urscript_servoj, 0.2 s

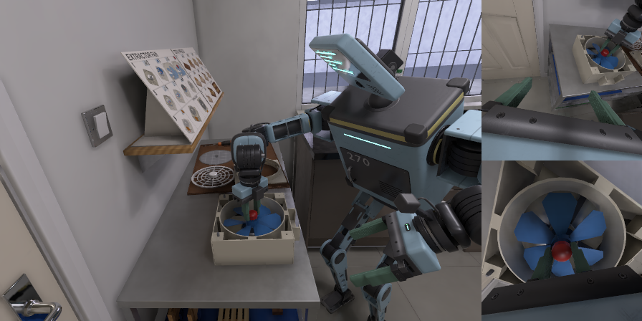R joints 110 21 -73 82 -101 101 139, 571 -100 100, 0 0 -100, -99 -16 0, 35. L joints 103 70 -60 112 -79 56 -13, 550 258 219, 47 -61 -64, -79 -61 1, 110. Torso joints 369. Base. Camera 910 456 606, -44 -79 -43, -86 51 -6
servoj([1.9174, 0.3627, -1.2796, 1.4281, -1.7651, 1.7700, 2.4317]) # right
rq_move(174) # right
servoj([1.7935, 1.2196, -1.0489, 1.9556, -1.3840, 0.9753, -0.2311]) # left
rq_move(0) # left
set_torso([0.369])
set_base([0.000, 0.000, 0.0000])

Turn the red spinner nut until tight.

servoj([1.9151, 0.3629, -1.2785, 1.4274, -1.7666, 1.7694, 2.4603]) # right
rq_move(190) # right
